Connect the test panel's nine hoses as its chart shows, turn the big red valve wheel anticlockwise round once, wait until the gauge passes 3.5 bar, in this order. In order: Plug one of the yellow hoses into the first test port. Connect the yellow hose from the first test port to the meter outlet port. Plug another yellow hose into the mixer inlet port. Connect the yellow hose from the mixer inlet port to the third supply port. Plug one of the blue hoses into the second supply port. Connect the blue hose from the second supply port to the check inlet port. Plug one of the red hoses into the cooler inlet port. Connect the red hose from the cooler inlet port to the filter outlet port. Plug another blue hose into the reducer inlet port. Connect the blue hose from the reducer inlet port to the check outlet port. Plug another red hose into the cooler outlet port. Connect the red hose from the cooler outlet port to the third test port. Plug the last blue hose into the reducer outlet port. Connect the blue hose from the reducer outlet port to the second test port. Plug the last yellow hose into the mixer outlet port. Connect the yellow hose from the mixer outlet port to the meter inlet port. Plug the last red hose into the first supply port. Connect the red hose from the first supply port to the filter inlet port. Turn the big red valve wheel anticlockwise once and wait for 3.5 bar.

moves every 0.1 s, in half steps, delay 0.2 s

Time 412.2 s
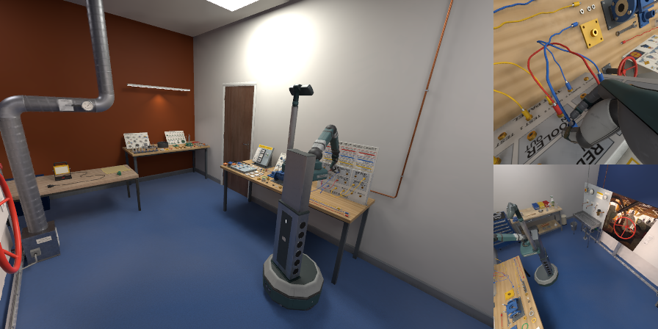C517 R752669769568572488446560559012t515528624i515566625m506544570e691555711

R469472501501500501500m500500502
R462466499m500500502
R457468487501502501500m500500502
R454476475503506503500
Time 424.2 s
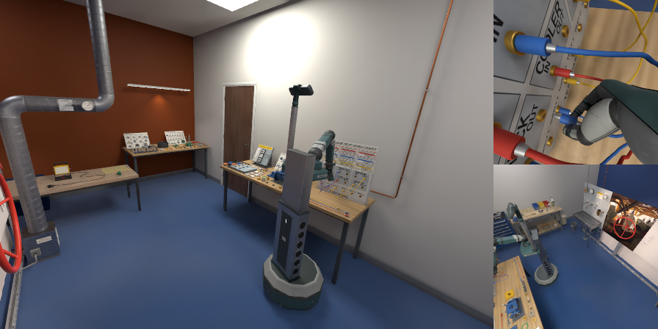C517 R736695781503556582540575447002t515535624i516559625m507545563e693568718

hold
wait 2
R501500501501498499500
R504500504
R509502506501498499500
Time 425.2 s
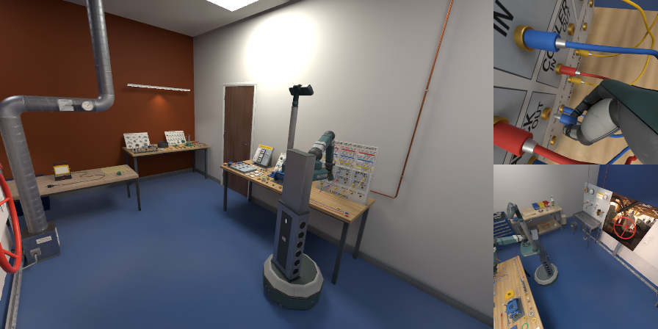C517 R737695783503555583543575449002t515535624i516559625m507545563e693569719

R509500506
R509500506500500500500
R507500507
R506500506
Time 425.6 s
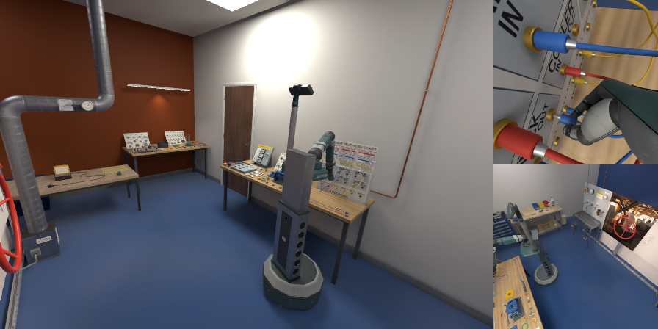C517 R739695785503555583543575449002t515535624i516559625m507545563e694570719

hold
hold
hold
Rt501505499i501495499
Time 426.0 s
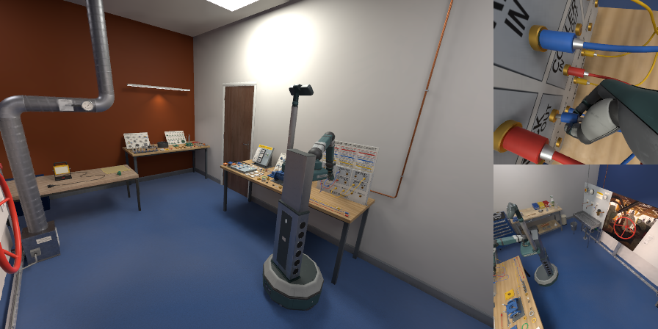C517 R740695785503555583543575449000t515539623i516556624m507545563e694571719

Rt501503499
Rt501504499
Rt501508498i501491497
R501498501t502514495i502486494
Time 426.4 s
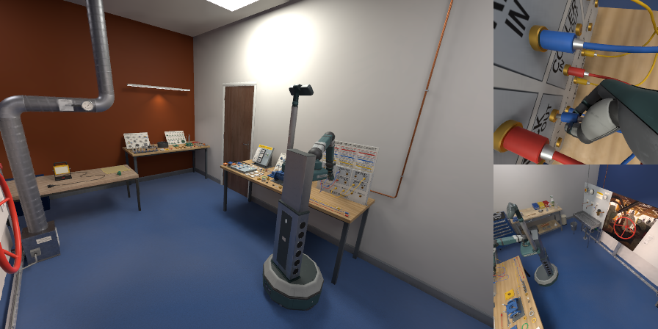C517 R740695785503555583543575449000t515539623i517555624m507545563e694571719

R503496503t502517493i503483492
R504496504t503519492i504481491
R507496504t504520491i504479490
R509496506t505522489i505477488
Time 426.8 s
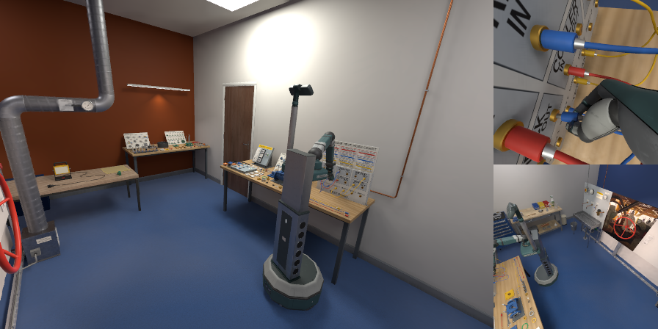C517 R740695786503555583543575449000t514543622i517552623m507545562e694571719

R509496506
R510496507i505476487
hold
hold
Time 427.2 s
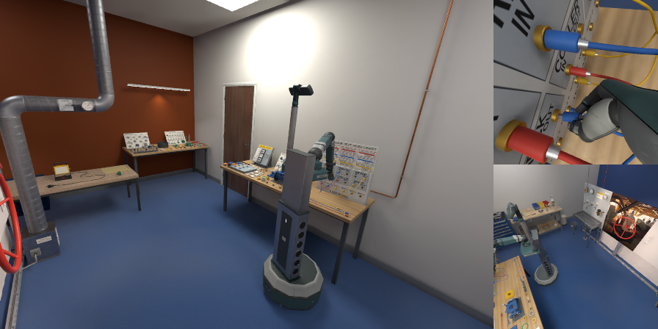C517 R740695786503556583543574449000t512544621i517553624m507545562e694572719

Rt506521490
R507496507
R506500508
R503502508
R503502508
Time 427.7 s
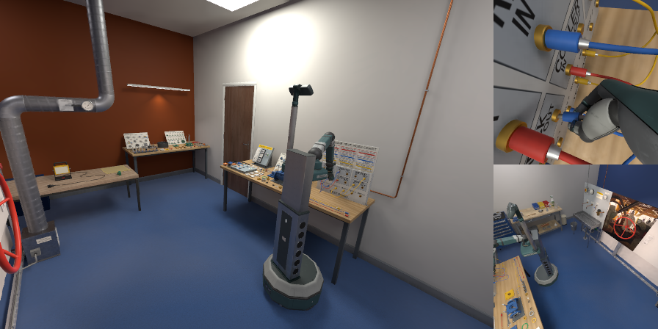C517 R740695786503556583543574449000t512545621i517553624m507545562e694572719

R502504507
R502504507500498500500
R502502507
hold
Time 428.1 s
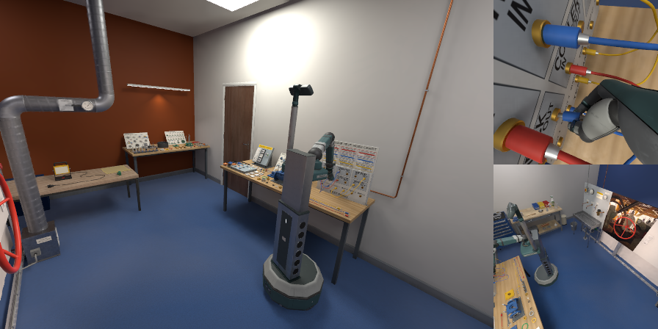C517 R740696787503555583543575449000t512544621i517552623m507545562e694573720

R503500506
hold
hold
R501502504507504498500
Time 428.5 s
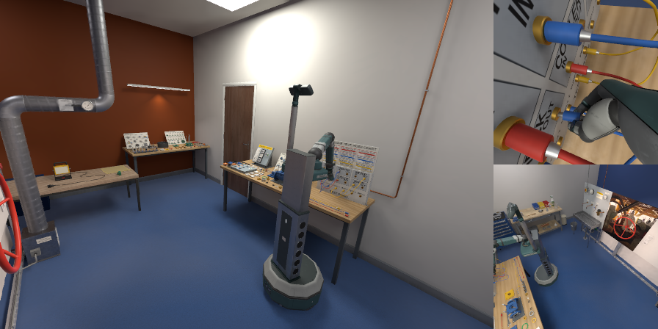C517 R740697787502556583543575449000t511544621i517551623m507545562e694573720

R500502506514510497500
R500504508517512497500
R499504507520514497500
R500502506521516498500
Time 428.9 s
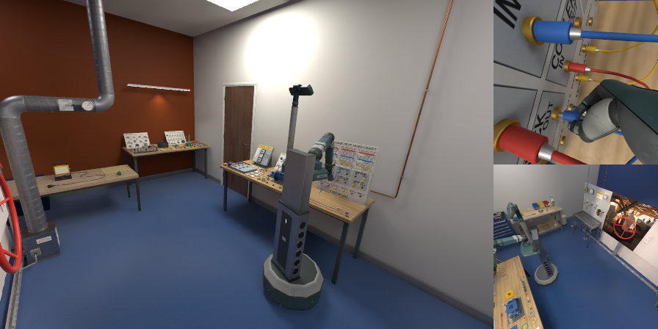C517 R740697788507550586542577452000t511544621i517551623m507545562e694573720

R500502506521516498500
R500502506517512500500
R500502506513510501500
hold
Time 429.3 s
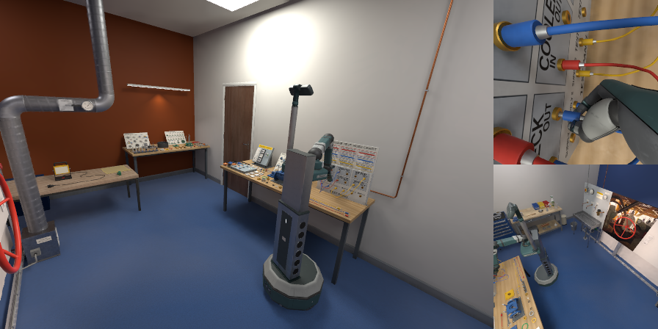C517 R739697789517537591538583460000t511544621i517551623m507545562e693576721

hold
R503498503501500499500
hold
hold
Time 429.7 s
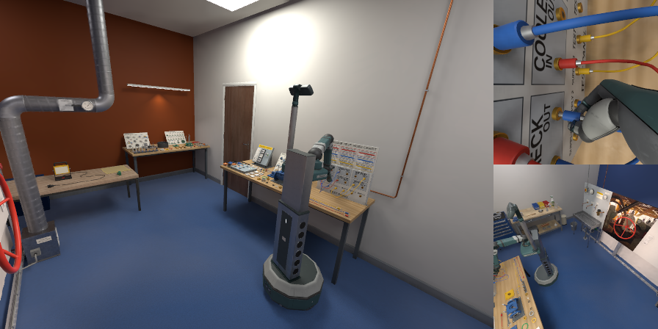C517 R739697789520533592536585462000t511544621i517551623m507545562e693577722

R506500503
R507500504
R509498506
R510498507
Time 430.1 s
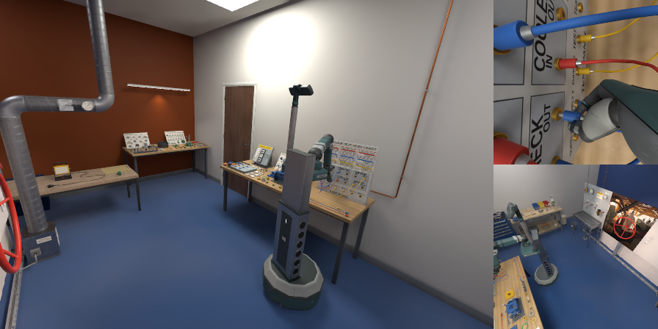C517 R740697789520533592536585462000t511544621i517551623m507545562e693577722

R510498507
R507498507
R509498508
hold
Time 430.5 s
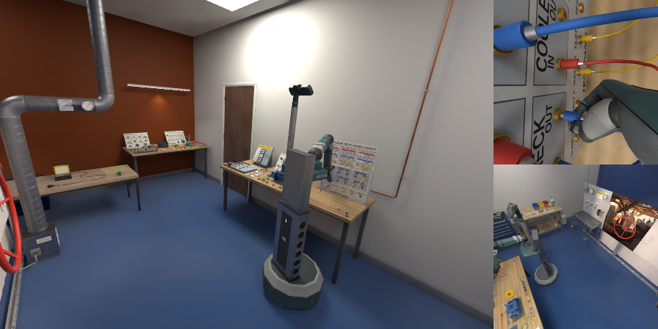C517 R740697790520533592536585462000t511544621i517551623m507545562e693577722

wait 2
R510496507
R511496508
R513496510
R512496511
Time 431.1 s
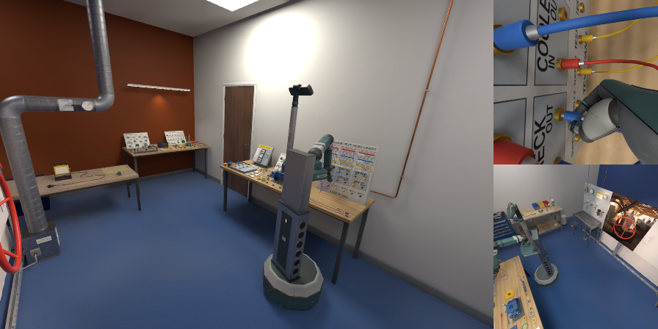C517 R741697790520533592536585462000t511545621i517551623m507545561e694578722

R512496511
hold
hold
R510498513
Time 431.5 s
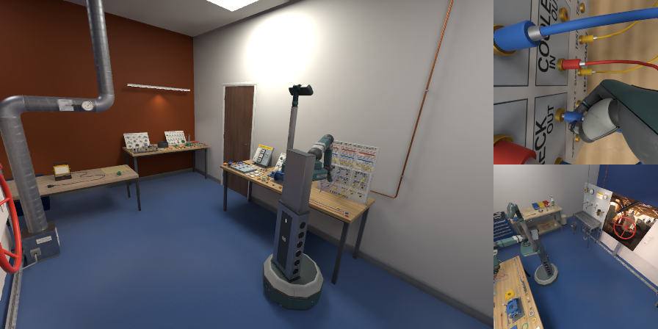C517 R741697790520533592536585462000t510544621i517551623m507545561e694578722

hold
R507500513
hold
hold
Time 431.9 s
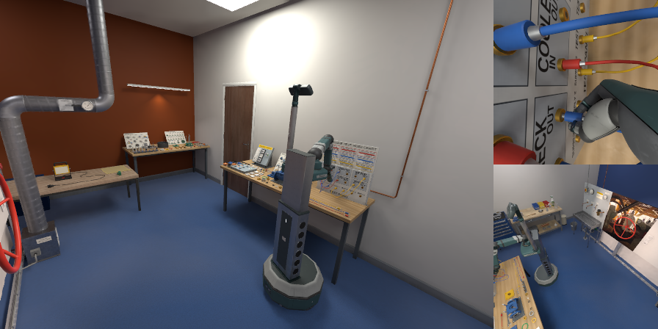C517 R741697790520533592536585462000t510544621i517551623m507546561e694578722

R510498510t508522490
hold
R510496510
R509496511
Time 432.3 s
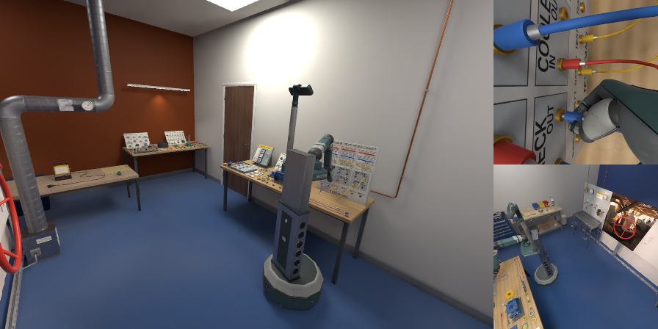C517 R741697790520533592536585462000t510544621i517551623m507546561e694578722

R507496513
hold
R509498511
hold
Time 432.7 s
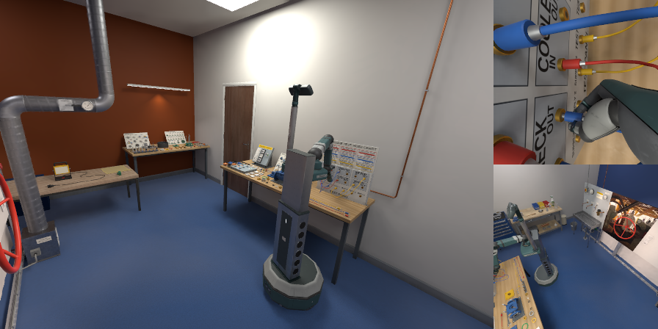C517 R741697790520533592536585462000t510544621i517551623m507546561e694578722

hold
R504498504t508519491i504481490
R500498500t506506497i501493496m500500504
R496500496t505491502i499508501m500498511
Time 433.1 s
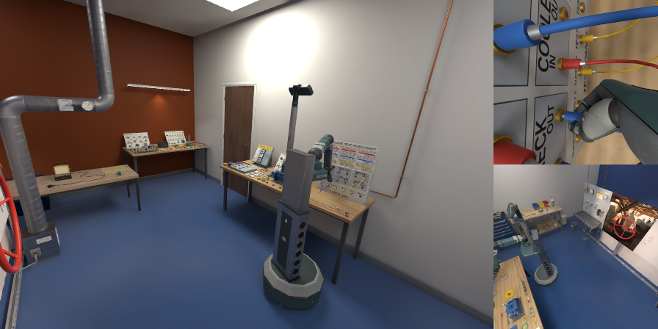C517 R741697790520533592536585462000t510544621i517551623m507546561e694578722

R493500493t504486503i498513502m500498508
R491498492494496500500t503487503m499499508
R491500489489490500500i499508502m499500505
R491500486484488499500i499502500m499500505
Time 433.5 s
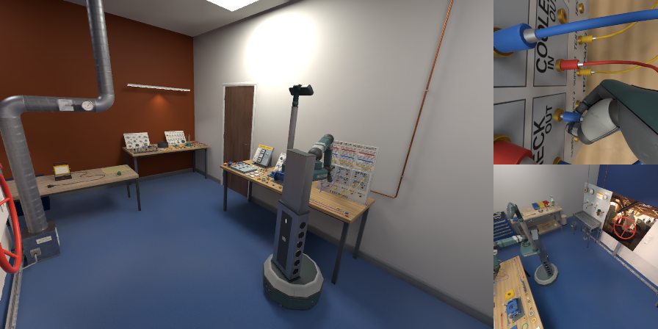C517 R740697789520533592536585462002t515535624i516560624m507543568e693576722

R494494483482484499500t500499500m500501506
R495492482479482499500i500499500m500501507
R497490483477482500500m500501503
R500492486480484503500m500500499
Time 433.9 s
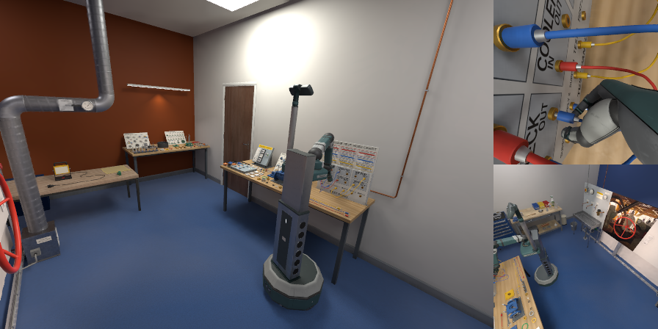C517 R738697786512542590541580457009t515529625i515564625m506543574e693573721

R503492489484488502500
R503494491489490500500m500500498
R501496496493494502500
R501498499496498501500m500500499
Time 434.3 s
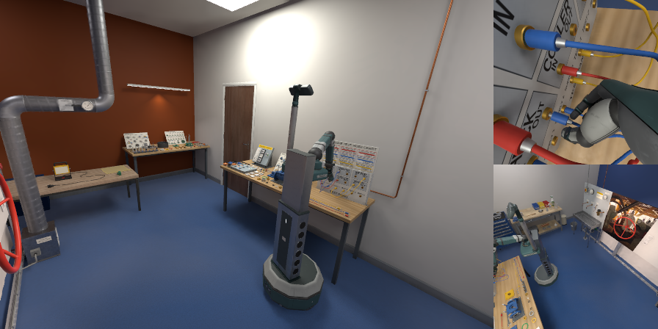C517 R738695783502555584546574450009t515529624i515563626m506544576e694570718

hold
hold
Rt500505500i501495500
hold
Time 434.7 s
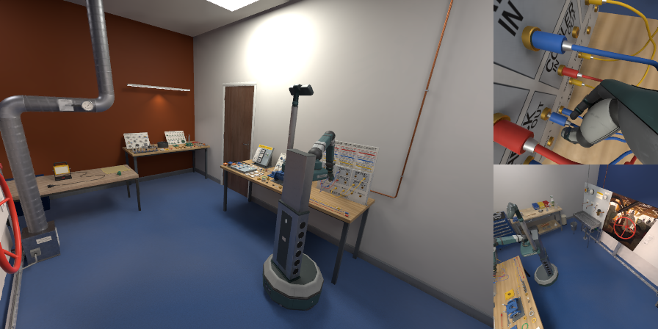C517 R738695782499558581547572449009t515529624i515563626m506544575e694569718

Rt500505500i500494500
Rt500505500i500494500
Rt500505500i500495500
Rt500505500i501494500
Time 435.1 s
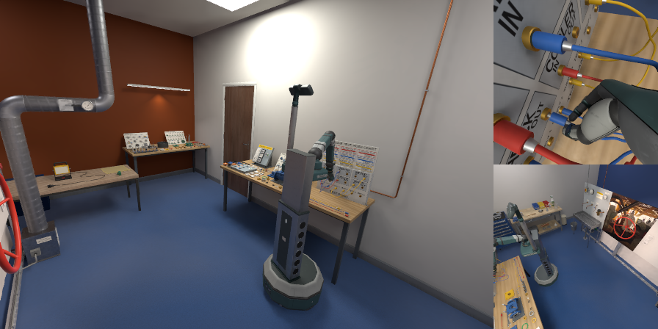C517 R738695782499558581547572449001t515534625i516558626m506544574e694569718

Rt500502499i501496499
R504500504t501508497i502490497m500500498
R510500510t501514495i502485494m500500497
R513496513t502516495i503484494m500500497
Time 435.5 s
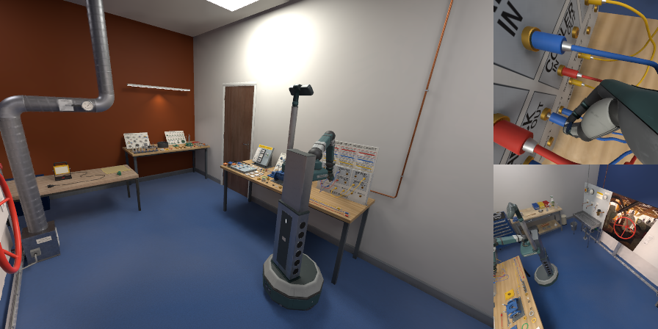C517 R738695782499558581547572449000t515536625i516555626m506544574e694569718

R514494514i503484494m500500497
R516492518m500500497
R519490521m500500497
R517490522m500500497
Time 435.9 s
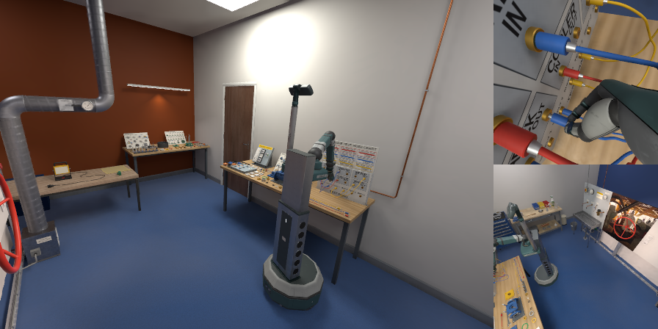C517 R738695782499559581546572448000t513538624i517555626m506544571e694570718

R516492524
R516492521m500500497
R513494515
R512494517m500500497
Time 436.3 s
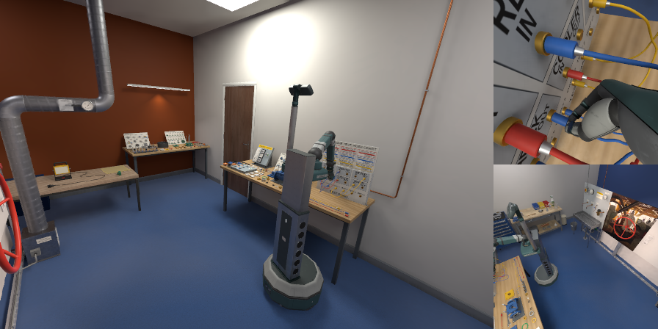C517 R740694783499559581546572448000t513539624i516556626m506544567e694570718

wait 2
R510494518m500501498
hold
R509494517t503511496i503485494m500501500
R504494513t502501499i501495498m500499505
R500496508t502491500i500506499m500498510
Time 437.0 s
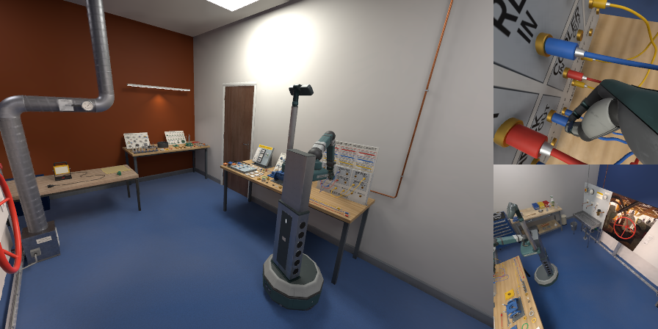C517 R740694783499559581546572448000t514540624i516556627m506545563e694569718

R499496504t501487501i499509499m500499506
R496496501t500487501i499510499
R494496494i500508499m500500502
R494494486t500497500i500504499m500500502
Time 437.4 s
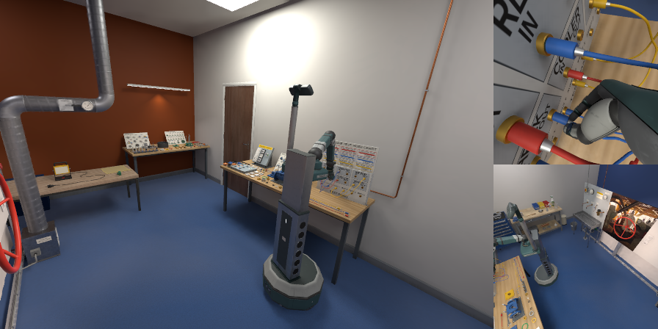C517 R739693784499558581546572449004t515534624i515561626m506543571e694569718

R495488479i500500499m500500502
R502482463499502499500i500498500m500500502
R514474439499504499500
R509468436499504499500i500499501
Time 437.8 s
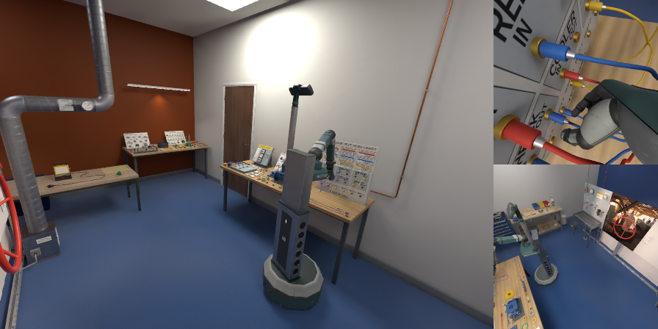C517 R738692781499558581547572449014t515527624i515568625m506544573e693566717

R489464454
R480450472
R484426485
R491404492
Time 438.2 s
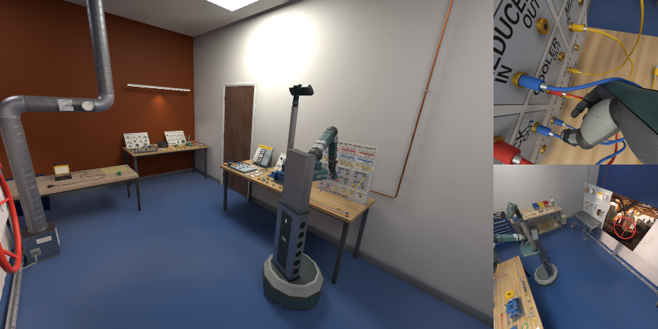C517 R739685769502559581546571447014t515526624i515567625m506543574e693557710

R496390496
R479416493499490496500
R450474485496474490500
R429522479494462483500
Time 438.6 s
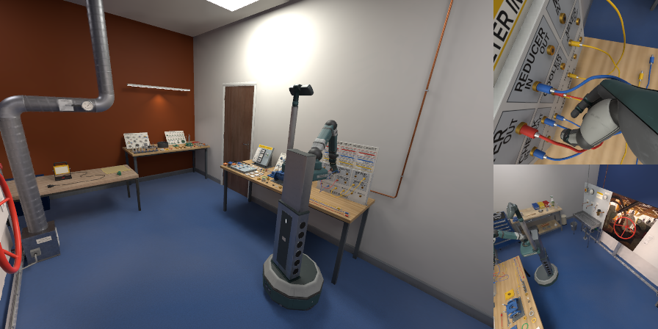C517 R737665767502559581546571447014t515526624i515567626m506543574e686542702

R416544475495454479500
R408548472494450477500
R405548472493450476500
R408550472495450476500
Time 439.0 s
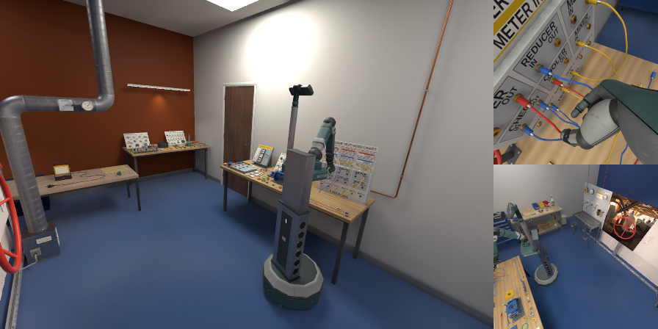C517 R722666762489562578566563460014t515526624i515567626m506543574e681538701

R409554473495452476500
R410560475495452476500
R410564475495450476500
R411564478495450476500
